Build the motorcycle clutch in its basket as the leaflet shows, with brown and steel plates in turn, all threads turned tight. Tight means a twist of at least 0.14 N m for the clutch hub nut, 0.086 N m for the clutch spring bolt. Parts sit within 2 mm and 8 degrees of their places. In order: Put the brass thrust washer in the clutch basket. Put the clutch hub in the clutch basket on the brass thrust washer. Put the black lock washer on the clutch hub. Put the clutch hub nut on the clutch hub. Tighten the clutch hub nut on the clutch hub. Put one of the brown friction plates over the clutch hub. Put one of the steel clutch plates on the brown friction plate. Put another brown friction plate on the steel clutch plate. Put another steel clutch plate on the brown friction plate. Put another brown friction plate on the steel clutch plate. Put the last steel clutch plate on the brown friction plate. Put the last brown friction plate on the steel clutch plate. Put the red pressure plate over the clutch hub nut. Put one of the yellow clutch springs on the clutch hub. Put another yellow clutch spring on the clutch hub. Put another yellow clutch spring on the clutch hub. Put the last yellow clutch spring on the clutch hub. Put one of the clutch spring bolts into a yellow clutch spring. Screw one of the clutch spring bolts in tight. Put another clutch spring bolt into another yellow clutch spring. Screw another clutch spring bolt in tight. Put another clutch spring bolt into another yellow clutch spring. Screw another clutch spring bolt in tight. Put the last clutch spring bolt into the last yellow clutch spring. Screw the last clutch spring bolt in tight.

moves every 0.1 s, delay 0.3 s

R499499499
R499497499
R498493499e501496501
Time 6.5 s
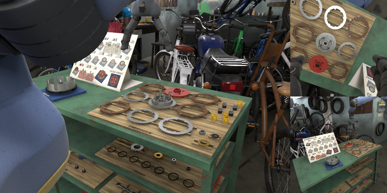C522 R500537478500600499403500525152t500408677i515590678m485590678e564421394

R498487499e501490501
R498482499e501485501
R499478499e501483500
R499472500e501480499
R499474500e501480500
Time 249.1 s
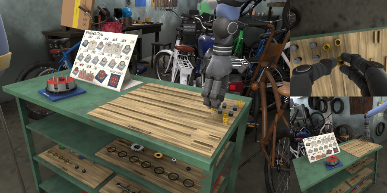C522 R562580436500600500430500428004t500486676i515514678m485513678e588444343

R441487525499496500500e489494548
R438490525499496500500e486496552
R437491526500495500500e484495552
R436493526500495501500e481498553
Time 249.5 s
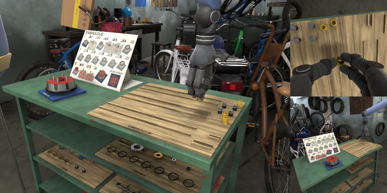C522 R546572444500600501433500426004t500486676i515514678m485513678e586441354

R436493526500496501500e478497554
R437494527500496500500
R437495527501495500500
R437497526500495501500e470503552
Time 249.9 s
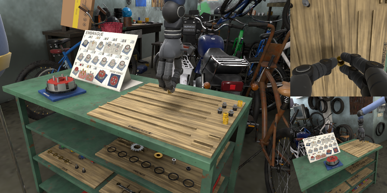C522 R520569454500600500438500422004t500486676i515514678m485513678e579438377

R437496526500496501500e467501551
R437496527501496500500e463500551
R437497526501496500500e462502548
R437496526500495501500e458502547
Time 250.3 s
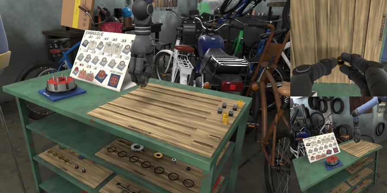C522 R494568466500600499443500418004t500486676i515514678m485513678e567438400

R437496526500495501500
R437497526500496500500
R437497526501496500500
R436497526501495500500e448503539
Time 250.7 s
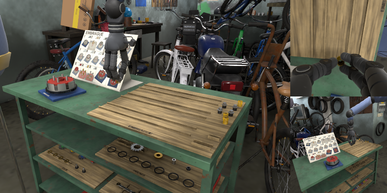C522 R469567477500600500448500414004t500486676i515514678m485513678e550437422

R437497526501495500500e447502536
R437497527501496500500e447502533
R438498526501496501500e447505529
R437499526500495501500e445507527
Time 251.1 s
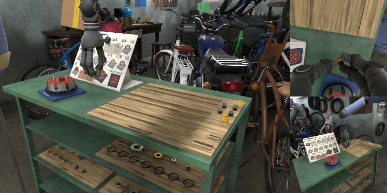C522 R442566489500600499454500411004t500486676i515514678m485513678e529439440

R439500525500496500500e442507525
R444500523501497500500
R451501520
R460503516501499500500
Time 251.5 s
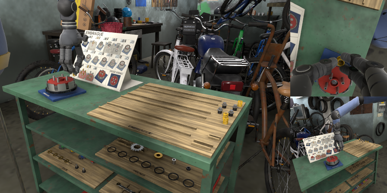C522 R416566500500600499460499408004t500486676i515514678m485513678e505440454

R469503513
R479505508
R486505505
R493503502
